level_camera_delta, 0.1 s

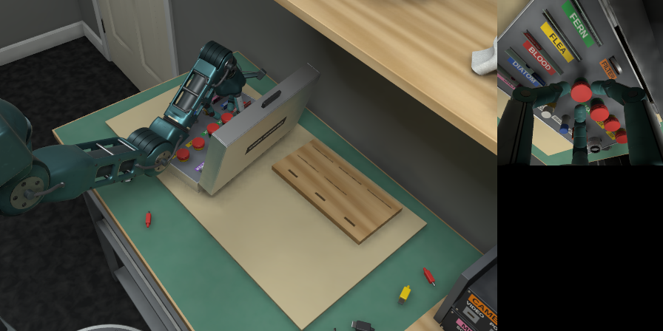R -44 949 1039, 0 100 0, -30 0 -95, 36, tips 0 -25 152, 23 13 152, -23 13 152. Base. Camera 1900, 1 75 67, 100 -1 0

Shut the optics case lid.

R500492500500500500502t500498501i500500500m499500500 B500500500
